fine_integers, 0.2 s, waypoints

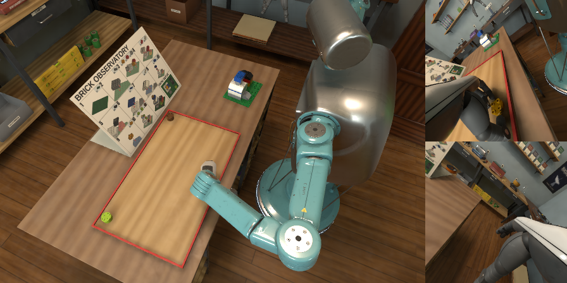R 419 -420 204, 0 0 -100, 98 -20 0, 96, tips 15 -12 123, 21 106 124, 4 106 125. L 394 368 6, 1 0 -100, -41 91 0, 26, tips 16 -19 106, 16 -75 107, 6 -43 74. Base. Camera 229 743 888, 21 -51 -83, -92 -40 1
41931,-42023,20425,-24302,-19873,-26,9600,1504,-1201,12308,2122,10564,12425,404,10634,12533,39386,36826,553,-6544,30672,18,2556,1620,-1874,10615,1633,-7530,10741,623,-4330,7423,0,0,0

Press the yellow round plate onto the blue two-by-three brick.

41962,-42035,20383,-24220,-20075,-15,9600,1500,-1198,12308,2123,10560,12426,403,10630,12534,39322,36892,659,-6694,30723,-1,1353,1725,-2577,10719,1661,-7124,10745,624,-4331,7435,-19,-28,-2
